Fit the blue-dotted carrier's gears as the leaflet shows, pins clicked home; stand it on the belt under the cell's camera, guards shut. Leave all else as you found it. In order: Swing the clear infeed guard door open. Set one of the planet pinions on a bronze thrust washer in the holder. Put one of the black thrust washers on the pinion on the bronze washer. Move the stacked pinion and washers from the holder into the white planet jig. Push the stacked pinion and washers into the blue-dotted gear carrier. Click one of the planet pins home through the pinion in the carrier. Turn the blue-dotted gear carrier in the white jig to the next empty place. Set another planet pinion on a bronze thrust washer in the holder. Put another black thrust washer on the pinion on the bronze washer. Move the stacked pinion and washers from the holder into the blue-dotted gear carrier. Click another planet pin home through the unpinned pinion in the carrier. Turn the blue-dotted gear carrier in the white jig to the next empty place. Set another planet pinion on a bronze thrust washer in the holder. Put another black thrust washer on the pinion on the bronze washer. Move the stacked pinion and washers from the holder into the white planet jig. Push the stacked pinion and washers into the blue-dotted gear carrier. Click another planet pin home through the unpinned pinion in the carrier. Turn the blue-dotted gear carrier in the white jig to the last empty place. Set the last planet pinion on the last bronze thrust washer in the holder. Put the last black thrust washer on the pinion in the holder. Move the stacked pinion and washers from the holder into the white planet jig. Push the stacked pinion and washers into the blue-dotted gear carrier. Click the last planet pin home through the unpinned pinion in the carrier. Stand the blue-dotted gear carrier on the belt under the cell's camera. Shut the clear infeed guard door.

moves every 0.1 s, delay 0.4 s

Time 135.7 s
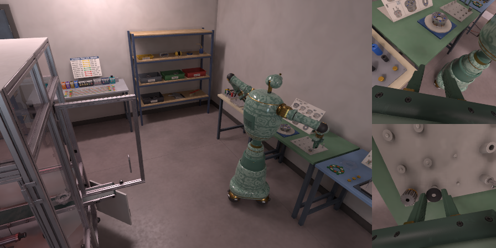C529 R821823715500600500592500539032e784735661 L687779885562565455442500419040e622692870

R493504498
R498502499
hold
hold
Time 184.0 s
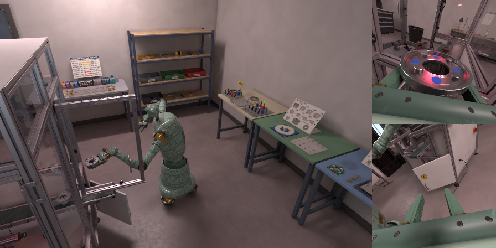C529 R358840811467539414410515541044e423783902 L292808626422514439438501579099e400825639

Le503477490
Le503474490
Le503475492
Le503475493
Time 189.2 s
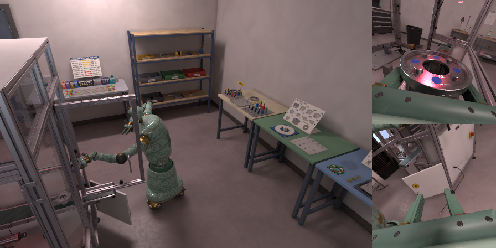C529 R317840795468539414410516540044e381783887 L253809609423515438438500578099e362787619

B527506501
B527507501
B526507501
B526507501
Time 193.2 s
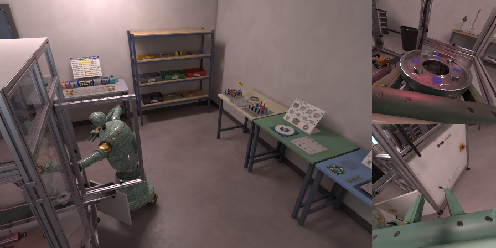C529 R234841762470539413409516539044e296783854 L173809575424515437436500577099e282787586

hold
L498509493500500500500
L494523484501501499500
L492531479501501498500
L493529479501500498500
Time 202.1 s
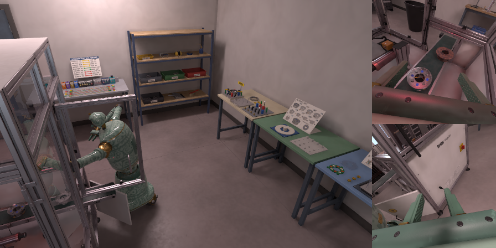C529 R234840762470539413409516539044e296783854 L173812574433541439433500574110e280783588

B484495500
B474491500
B466488500
B458486500
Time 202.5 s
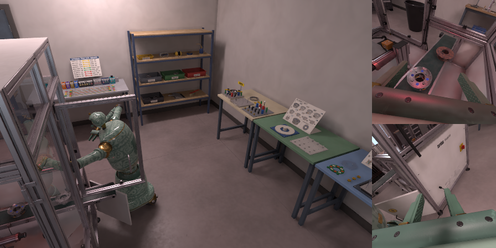C529 R234841762470539413409516539044e297783854 L174812574433541439433500574110e280783588

B451484500
B444482500
B440480499
B437478499
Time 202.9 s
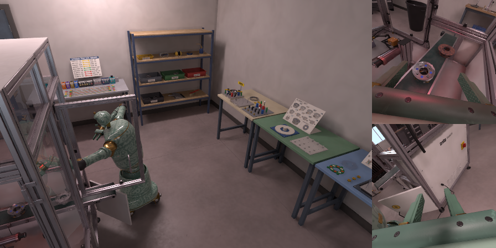C529 R246840768470539413409516539044e306783859 L186812580433541439433500574110e290783593

B435478500
B433478500
B434478500
B437479500
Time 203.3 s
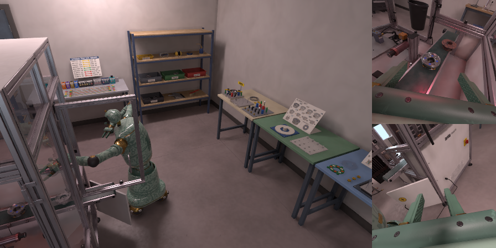C529 R269840779470539413409515539044e329783869 L209812591433541439433500574110e312783603

B441480500
B445481500
B451484500
B459487499
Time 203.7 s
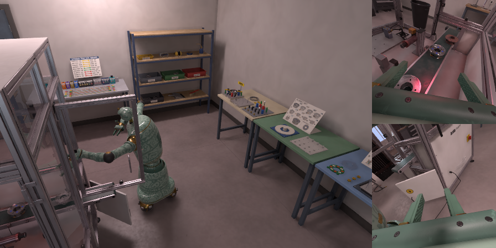C529 R296840792470539413409515539044e356783883 L236812604433541439433500574110e338783616

B466489499
B475491500
B484494500
hold
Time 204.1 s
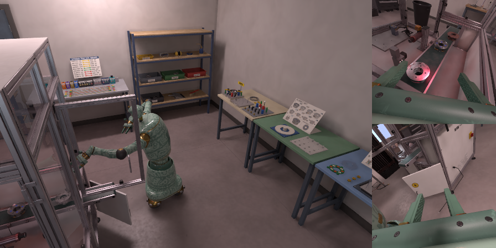C529 R318840803469539413409515539044e378783893 L257812615433541439433500574110e361783627

hold
hold
hold
L501498501
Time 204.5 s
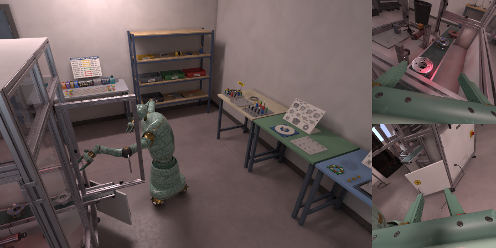C529 R327840807469539413409515539044e389783899 L266812619432541439433500574110e372783633

hold
hold
hold
hold
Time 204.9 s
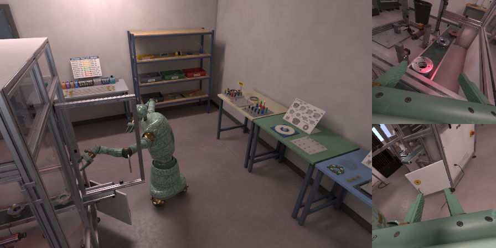C529 R327840807469539413409515539044e389783899 L266812619432541439433500574110e372783633

R501497500 L501496500
R501493500e502496501 L501492500e501500500
R501488500e502492501 L502487500e502498500
R501484500500500501500e502489502 L502483500500500501500e502493502
R501481500e502486502 L501480501e502488503
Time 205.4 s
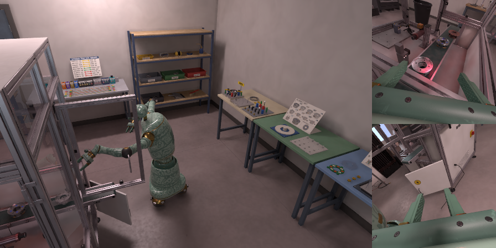C529 R326840807469539413409516539044e389783899 L265812619433541439433500574110e372783633

R501477500e503483502 L501476501e502484504
R502475500e504482501 L502475501e502484504
R500476501e504482501 L501476500e502485504
R500478501e503484501 L500478500e502484504
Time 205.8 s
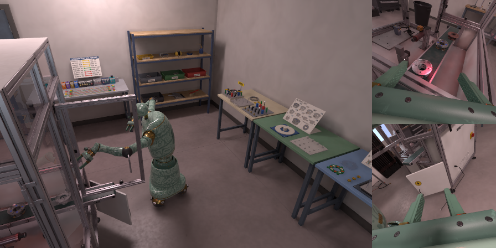C529 R327834807469539413409515539044e390780899 L266806619432541439433500574110e372782633

R501480500e502486501 L501480500e501484504
R501481500e502486501 L501480501e501485504
R500482500e501487501 L501481500e501485504
R500482500e501487501 L501482500e501484505
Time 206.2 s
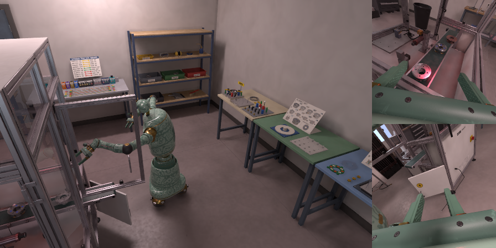C529 R327824807469539413409515539044e392772900 L266795619432541439433500574110e373775635

R501480500e502485501 L500480500e501482505
R501481500e502486501 L500481500e501483505
R500482500e502487501 L501482501e501484505
R500479500e502485501 L501479501e502482505
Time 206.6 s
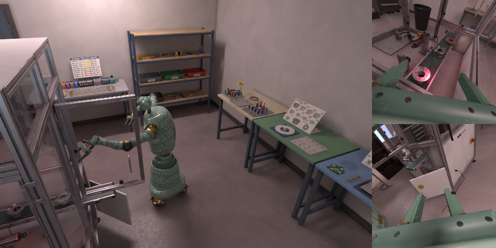C529 R327816807469539413409515539044e393766900 L266787619432541439433500574110e374768637

R501477500e503483501 L501477500e501481506
R501477500e503483501 L501476500e501480506
R501478500e503484501 L500478500e501480506
R500478500e502484501 L500479501e501480506
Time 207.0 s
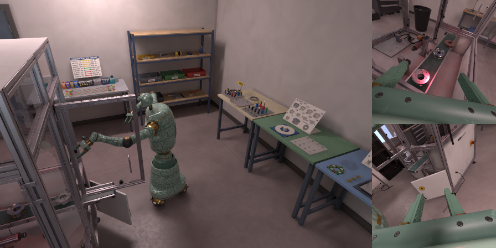C529 R327808807469539413409515539044e393760901 L266779619432541439433500574110e374761639

R500479500e502485500 L501480500e501480505
R500479500e502486500 L500480500e501482505
R500481500e502487500 L500481500e500484505
R500480501e502486500 L500480500e501484505
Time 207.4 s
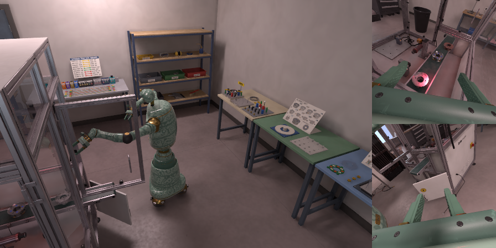C529 R327798807469539413409515539044e395753901 L266769619432541439433500574110e375752641

R501480501e502486500 L500480500e500482506
R501479500e502485500 L501480501e500482506
R500478500e502484500 L501478500e501481505
R500479500e502484500 L500479500e500482505
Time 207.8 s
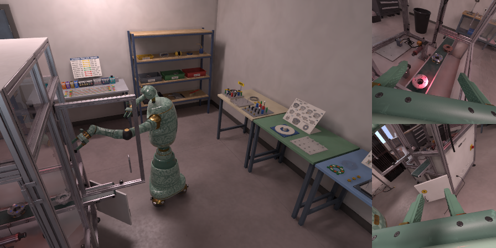C529 R327790807469539413409515539044e395747901 L266761619432541439433500574110e375744644

R500479500e501485500 L500479500e500482506
R500479500e502484500 L500479500e500482506
R500478500500500500500e502484500 L500479500e499482506
R501479500e502484500 L500480500e499483506
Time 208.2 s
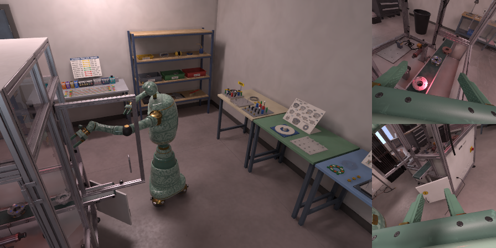C529 R327781807469539413409515539044e396740901 L266752619432541439433500574110e375736646

R501484500e501486499 L500484500500500499500e500485505
R500487500e500488499 L500487500e500488505
R500491500e500493499 L500492501e500494503
R500495500500500499500e500497500 Le500499502
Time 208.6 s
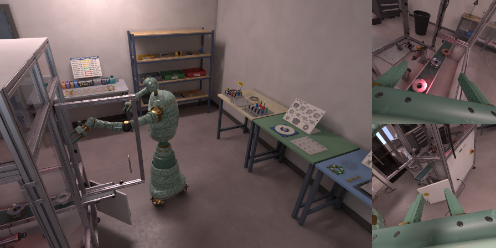C529 R327771807469539413409515539044e397734901 L266743619432541439433500574110e375728649

R500498500
L500498500
hold
hold
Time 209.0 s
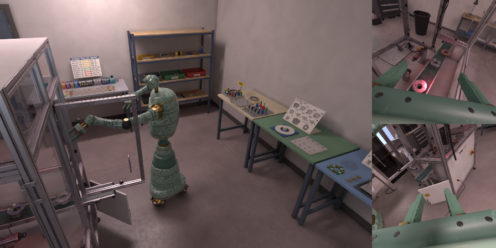C529 R327767807469539413409515539044e397729901 L266738619433541439433501574110e374723651

hold
L501500499
L502504498499502500500
L504512497497506499500
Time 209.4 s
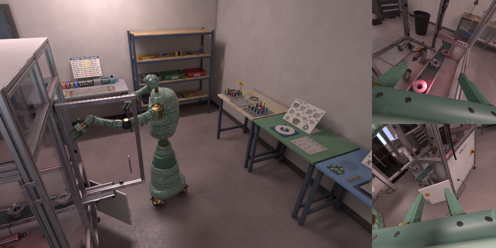C529 R326767807470539413409516539044e397729901 L265738619433541439433501574110e374724651

L507521495495510499500
L511530494493514498500
L516537496492517497500
L524545501491521496500
L534551509491526495500
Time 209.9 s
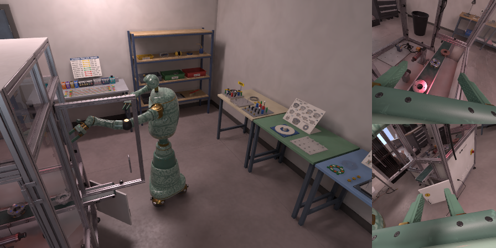C529 R326767807470539413409516539044e397729901 L266741619431540440436503577110e376725649

L547557517492529494500
L561559527493532493500
L574557537495535492500
L586551546498535492500
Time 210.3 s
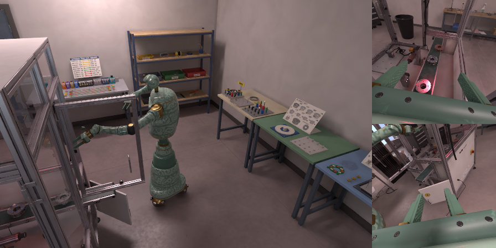C529 R326767807470539413409516539044e397729901 L271754617421538452453513587110e389731639

L597543555501535492500
L603531560504534492500
L605518563508533493500
L601505562511529495500e545467506
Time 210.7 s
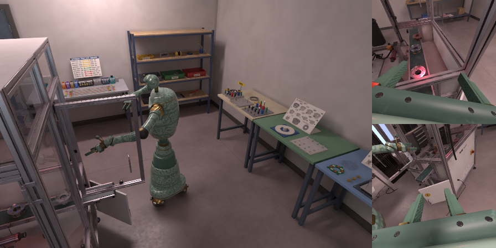C529 R326766807470539413409516539044e397729901 L297781629410543489502528596110e414733629

L592493558512525496500
L578484552512521497500
L566480545512518497500
L551480535510513498500e513474509
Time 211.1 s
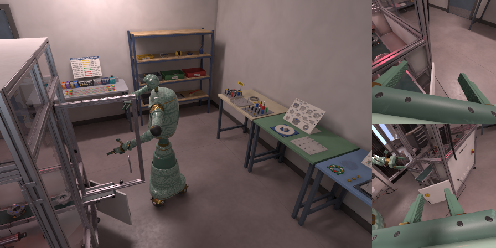C529 R326766807470539413409516539044e397729901 L339794653421552534550521584110e440723627

L536483525508509499500
L520489516506506499500
L509495507
hold
